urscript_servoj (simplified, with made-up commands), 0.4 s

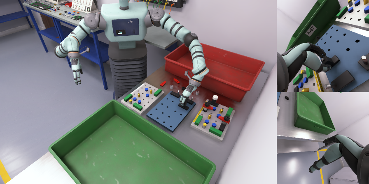R joints 37 55 -7 121 85 -117 77, 509 -291 192, 0 0 -100, 100 0 0, 81, tips 13 -10 103, 18 89 104, 3 90 105. L joints 64 54 -51 56 117 -62 -27, 651 314 64, 0 0 -100, -70 71 0, 34, tips 13 -16 105, 20 -62 105, 5 -63 105. Torso joints 202. Base. Camera 1327 1 783, -74 4 -67, 8 100 -3
right: servoj([0.6438, 0.9528, -0.1177, 2.1128, 1.4810, -2.0354, 1.3437])
right: rq_move(0)
right: set_thumb([0.013, -0.010, 0.103])
right: set_index([0.018, 0.089, 0.104])
right: set_middle([0.003, 0.090, 0.105])
left: servoj([1.1126, 0.9465, -0.8867, 0.9817, 2.0342, -1.0872, -0.4626])
left: rq_move(146)
left: set_thumb([0.013, -0.016, 0.105])
left: set_index([0.020, -0.062, 0.105])
left: set_middle([0.005, -0.063, 0.105])
set_torso([0.202])
set_base([0.000, 0.000, 0.0000])

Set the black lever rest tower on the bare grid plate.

left: servoj([1.0995, 0.9233, -0.8820, 0.9540, 2.0254, -1.0720, -0.4920])
left: rq_move(188)
left: set_thumb([0.013, -0.022, 0.103])
left: set_index([0.020, -0.058, 0.105])
left: set_middle([0.005, -0.059, 0.105])
set_base([0.000, 0.000, -0.0001])
